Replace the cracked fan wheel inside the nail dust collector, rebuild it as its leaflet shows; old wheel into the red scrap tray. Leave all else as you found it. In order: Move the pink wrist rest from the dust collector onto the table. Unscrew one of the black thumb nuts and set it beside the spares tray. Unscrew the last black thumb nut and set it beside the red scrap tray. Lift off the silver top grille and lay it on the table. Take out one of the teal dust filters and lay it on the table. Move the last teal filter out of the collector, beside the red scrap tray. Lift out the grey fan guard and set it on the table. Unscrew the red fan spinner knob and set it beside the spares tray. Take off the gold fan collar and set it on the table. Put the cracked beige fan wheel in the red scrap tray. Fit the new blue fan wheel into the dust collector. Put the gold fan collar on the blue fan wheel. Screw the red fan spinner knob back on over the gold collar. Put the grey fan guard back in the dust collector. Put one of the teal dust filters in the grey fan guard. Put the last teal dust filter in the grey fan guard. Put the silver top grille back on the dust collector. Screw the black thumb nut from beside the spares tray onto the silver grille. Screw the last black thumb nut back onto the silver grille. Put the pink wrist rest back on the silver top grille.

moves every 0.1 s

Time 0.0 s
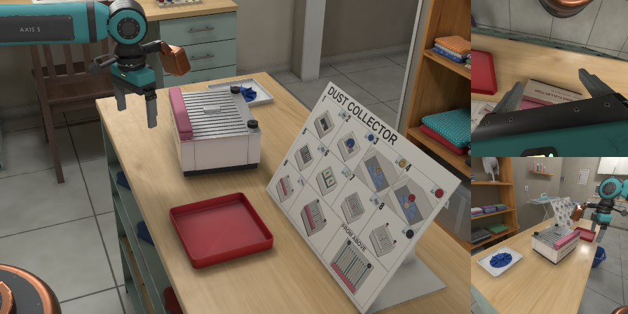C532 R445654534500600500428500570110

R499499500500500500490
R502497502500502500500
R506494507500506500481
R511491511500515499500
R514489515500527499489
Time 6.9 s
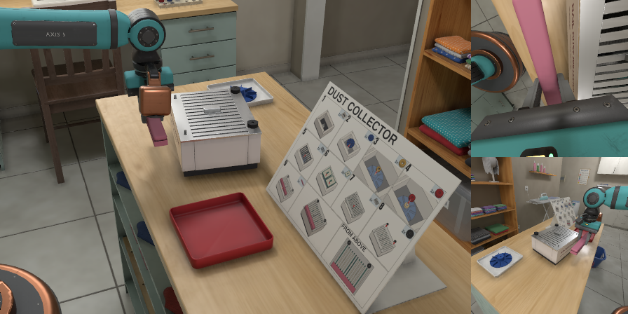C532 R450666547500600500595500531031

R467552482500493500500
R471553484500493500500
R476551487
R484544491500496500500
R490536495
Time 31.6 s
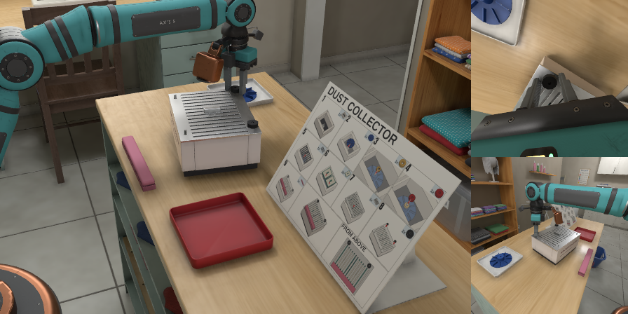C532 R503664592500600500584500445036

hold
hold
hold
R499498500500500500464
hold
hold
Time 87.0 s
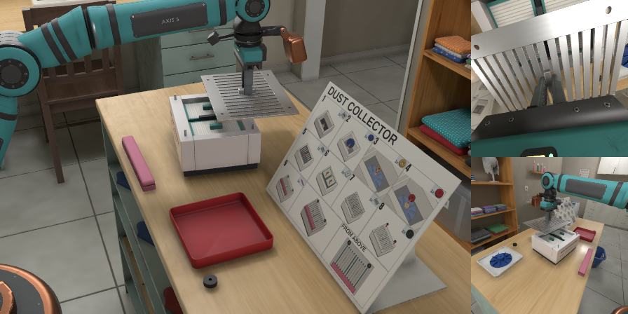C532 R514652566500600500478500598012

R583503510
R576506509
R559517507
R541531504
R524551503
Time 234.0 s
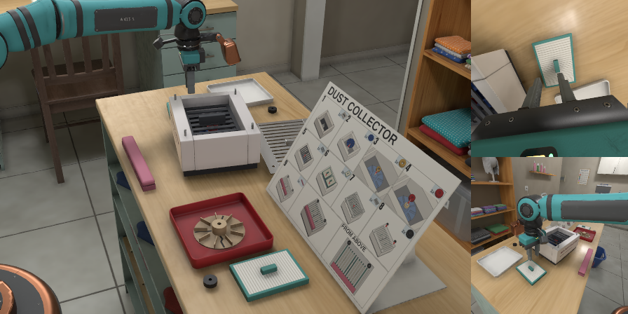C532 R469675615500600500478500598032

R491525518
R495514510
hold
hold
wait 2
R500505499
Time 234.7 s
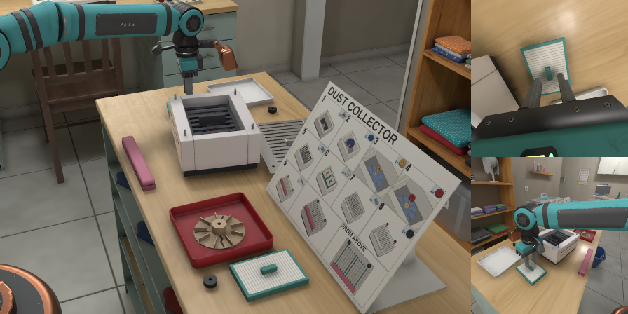C532 R467680618500600500478500598032

R500511499
R500518499
R499521499
R499520499
R499516500
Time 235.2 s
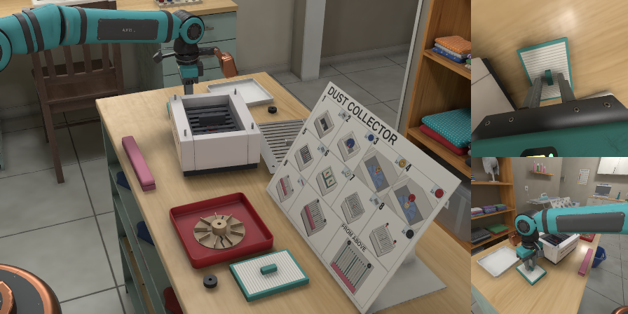C532 R468687618500600500478500598032

hold
hold
hold
hold
R499499499500500500468
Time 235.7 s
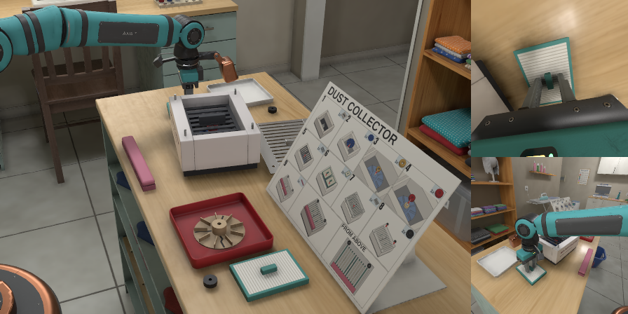C532 R468689618500600500478500598032

hold
hold
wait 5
R500499500
hold
hold
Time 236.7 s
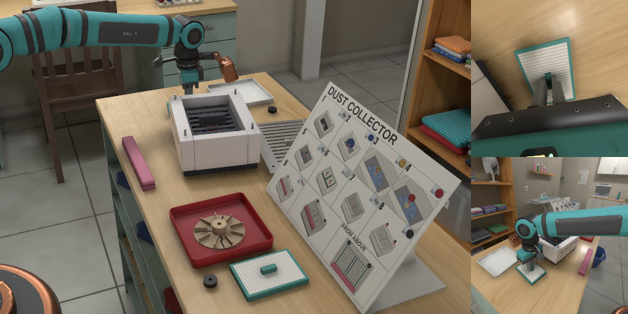C532 R468689618500600500478500598011

R499492499
R499483498
R501465495
R503448490
R506433483
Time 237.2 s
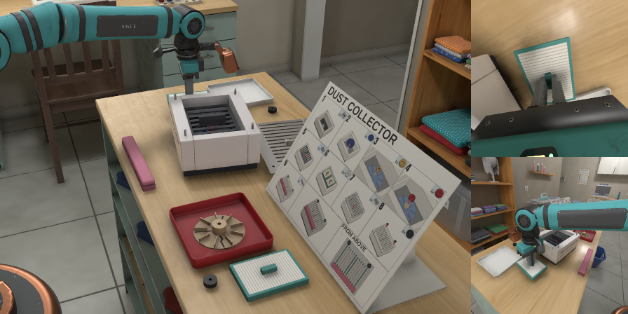C532 R468679617500600500478500598011

R508425476
R509427473
R510434471
R513450463
R517465452
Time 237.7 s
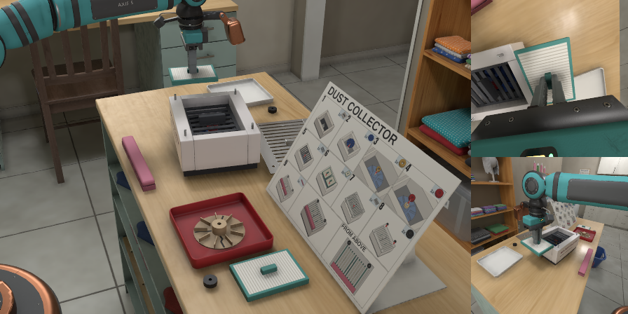C532 R473655606500600500478500598011

R523478439
R527485429
R527495428
R524505435
R517516453
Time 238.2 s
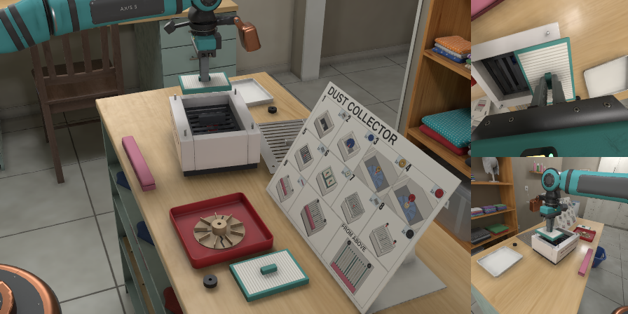C532 R483652581500600501478499598011

R509523472
R503523488
R500519496
R499511499
hold
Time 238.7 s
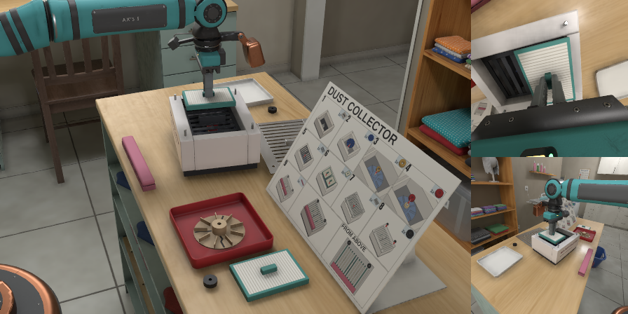C532 R485659576500600500478500598011

hold
hold
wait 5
R498502500
R498505500500499499500
R498508500
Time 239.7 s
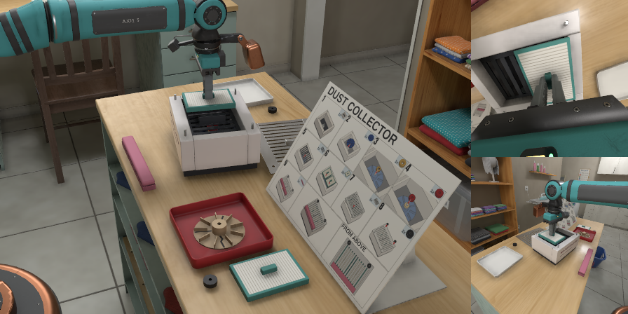C532 R485661576500600500478500597011

R498508500
R499506500
R499504500
R499502500
hold
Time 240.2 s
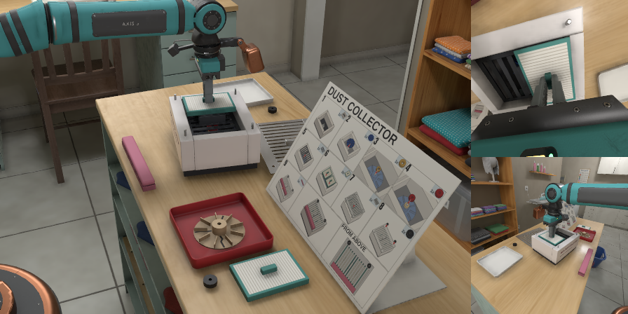C532 R485663576500600500477500597011

hold
hold
R498502500
R498507500
R498511500
R499512500
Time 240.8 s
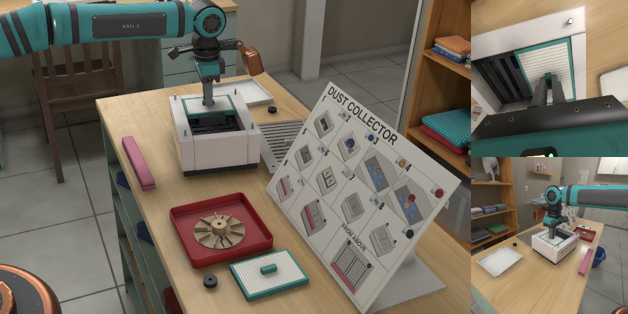C532 R485666576500600500477500597011

R499511500
R499509500
hold
hold
hold
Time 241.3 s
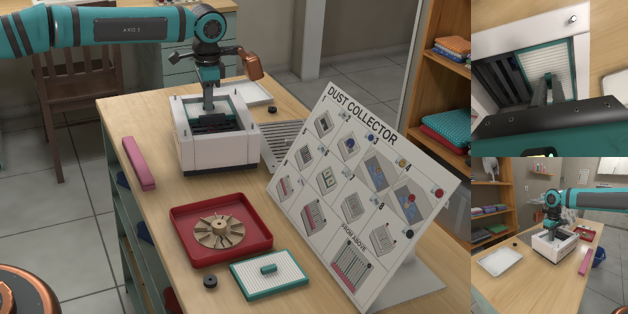C532 R485669576500600500477500597011

R499500500500500500521
hold
hold
hold
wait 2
R498490500
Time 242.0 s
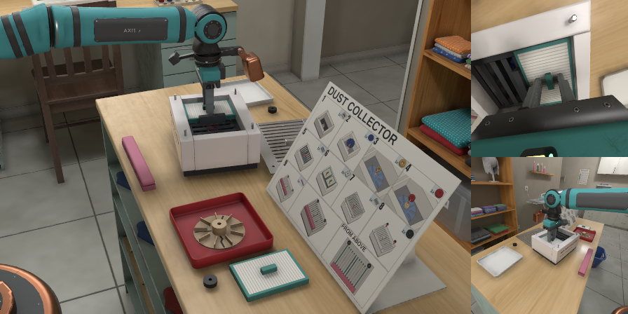C532 R485669576500600500477500597032

R498481500
R499466498
R500458492
R506459473
R511469451
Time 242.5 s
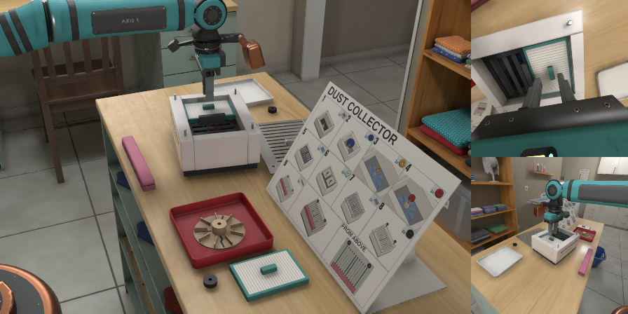C532 R485658574500600500477500597032

R517483430500499500500
R520495418500498500500
R522503412499497500500
R522508409499496500500
R522511409499496499500
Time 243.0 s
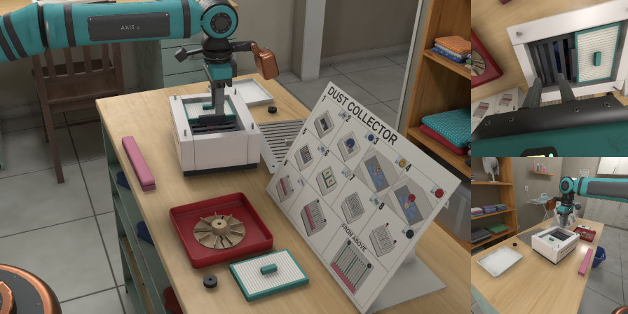C532 R493656545500600500475500597032

R522514408499496499500
R522516409499496499500
R522518409499496500500
R522520410499496500500
R522521410499496500500
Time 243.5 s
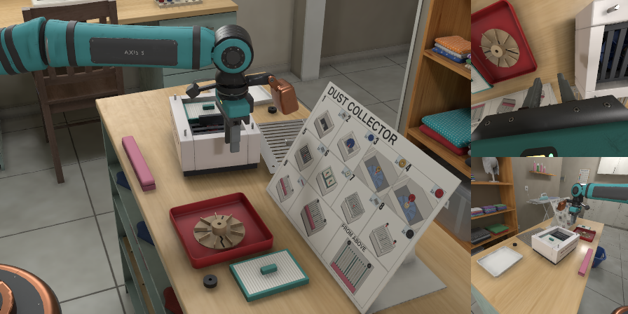C532 R503662510500600500470500595032

R522523410499496500500
R522523410500495500500
R522523410
R522524410499496499500
R522523412499496499500
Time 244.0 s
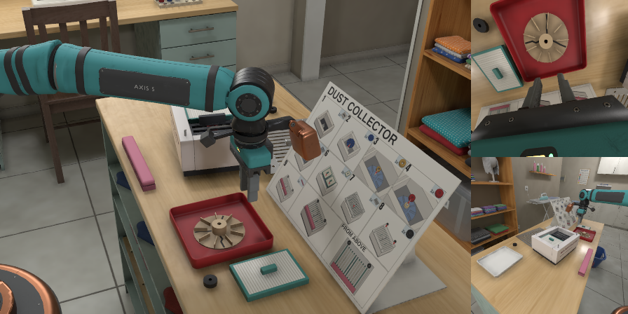C532 R512671476500600501465499593032

R521523415
R518520425
R515517436499499500500
R511512453
R507507468
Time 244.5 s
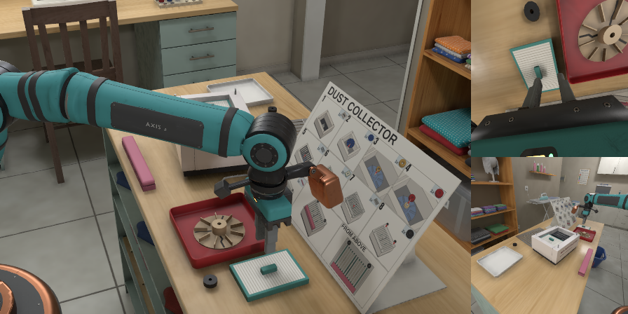C532 R519679448500600500462500592032

R503503482
R501501491
hold
hold
hold
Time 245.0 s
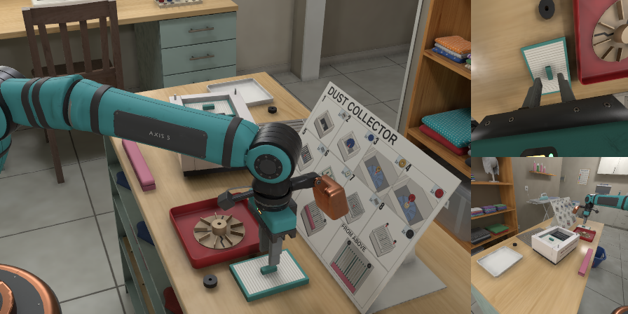C532 R521680443500600500462500592032

hold
R499504500
R499510501
R499517501
R499521500
R498520500
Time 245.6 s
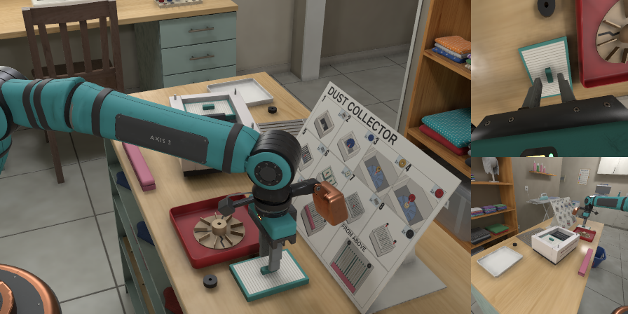C532 R521685443500600500462500592032

R498516500
R498509500
hold
R499500500
hold
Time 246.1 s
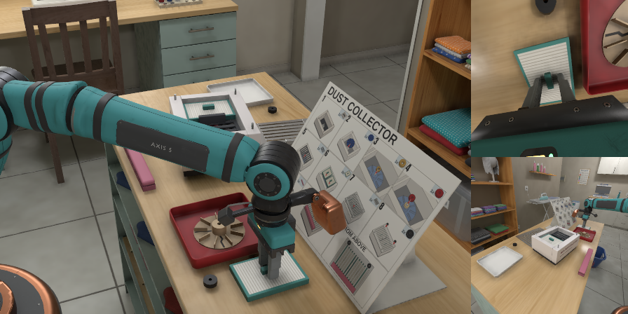C532 R521689443500600500462500592032

R499498500500500500468
hold
hold
hold
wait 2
R499491500
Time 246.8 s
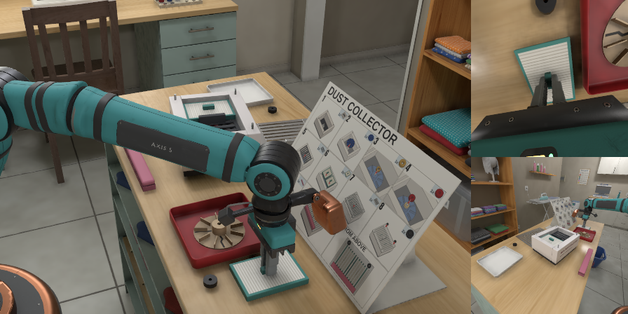C532 R521689443500600500462500592011

R498482501
R497470506
R494463514
R490462533500501500500
R485465552500502500500
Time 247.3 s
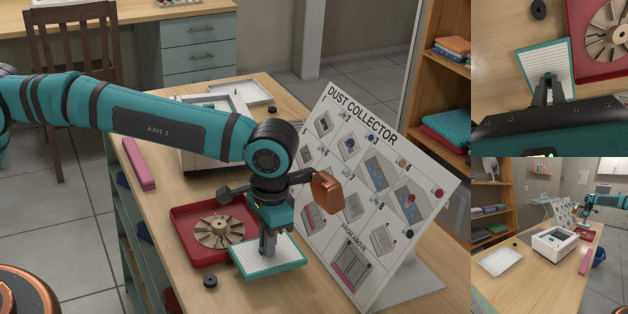C532 R519678449500600500462500593011

R480468570500503500500
R477469579500503500500
R475469584501504500500
R475469585501504500500
R475469586501505500500
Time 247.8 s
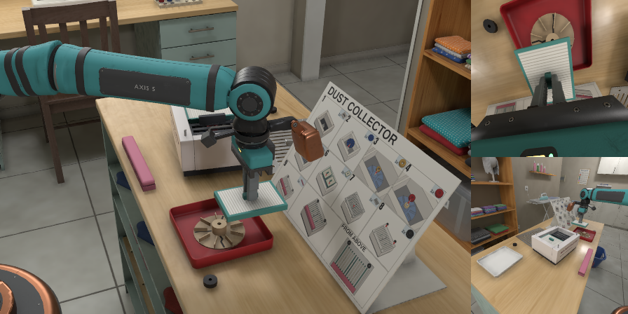C532 R511667479500600499466501594011

R475469586501505500500
R475470587501505500500
R475470587501504500500
R475472587501504500500
R474473588501504500500
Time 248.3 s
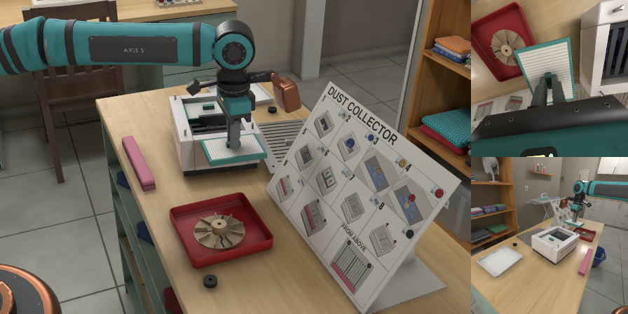C532 R502656512500600500472500596011

R474476588501504500500
R474480588500504500500
R476488583
R479498574501502500500
R484511554501502500500
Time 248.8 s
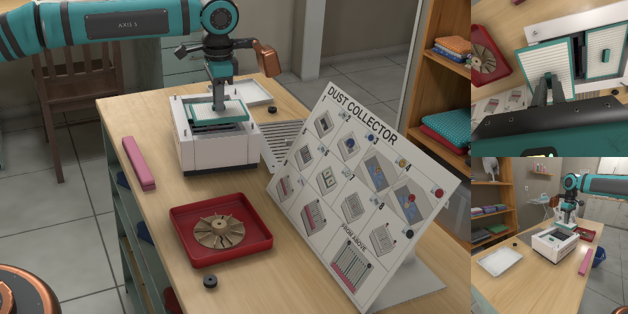C532 R493651544500600499476501597011

R490521534
R494524516
R497520507
R498513502
hold
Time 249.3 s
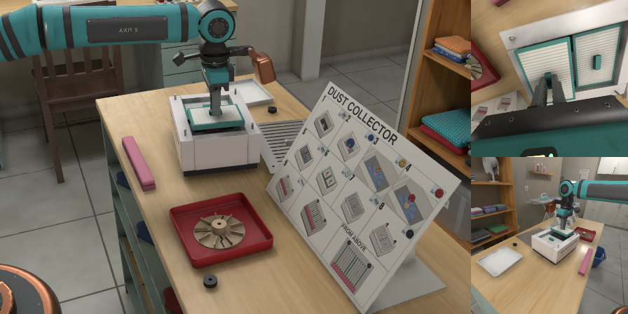C532 R491659550500600500477500597011

hold
hold
hold
R499502500
R499505500
R499508500
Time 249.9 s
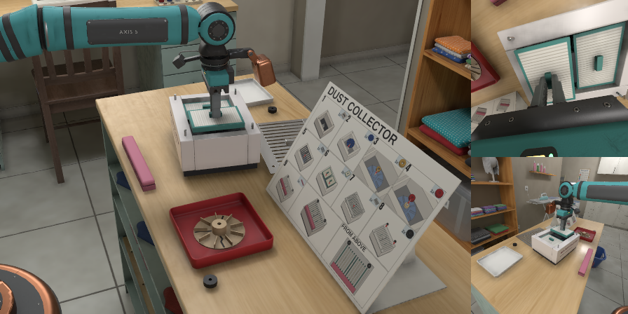C532 R491661550500600500477500597011

R499508500
R499506500
R499504500
hold
hold
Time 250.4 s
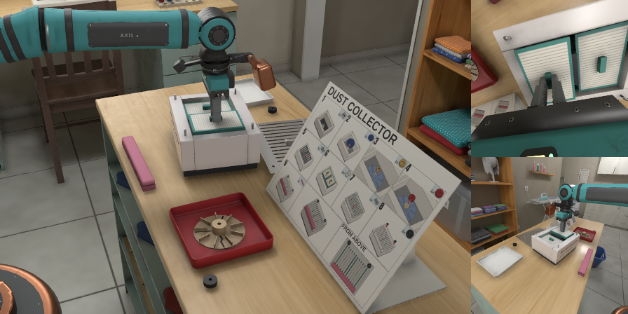C532 R491663550500600500477500597011

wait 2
R498503500
R498507500
R498511500
R499512500
R499511500
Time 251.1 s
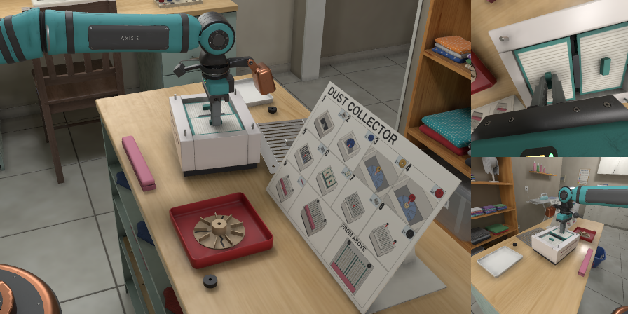C532 R491666550500600500477500597011

R499508500
R499505500
hold
hold
R499500500500500500521
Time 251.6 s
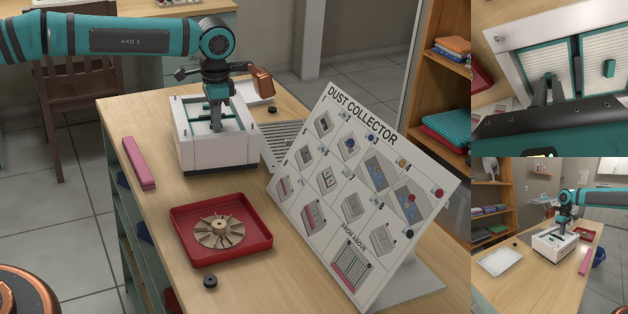C532 R491669550500600500477500597011

hold
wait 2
R498498500
hold
hold
R498491500
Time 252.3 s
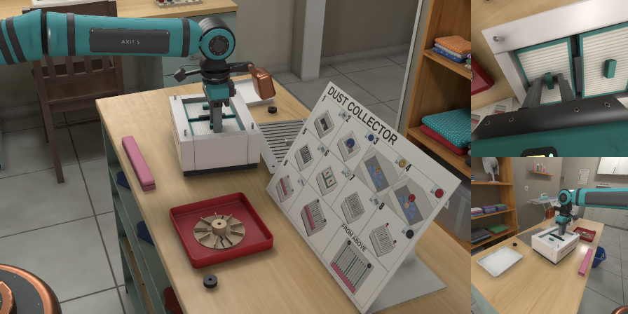C532 R491669550500600500477500597032

R499482500
R501466501
R506456502
R523459509
R543471516500500500503
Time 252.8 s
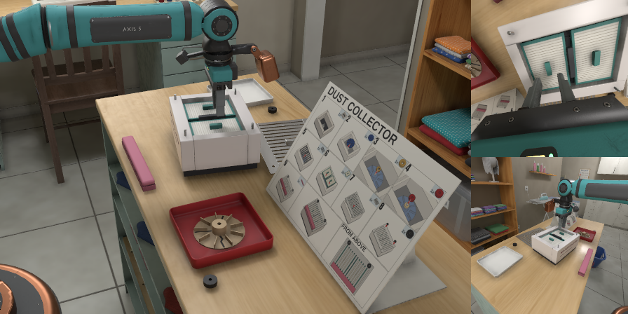C532 R494657551500600500477500597033

R562492524
R574510528
R577526529
R575538529
R570547527
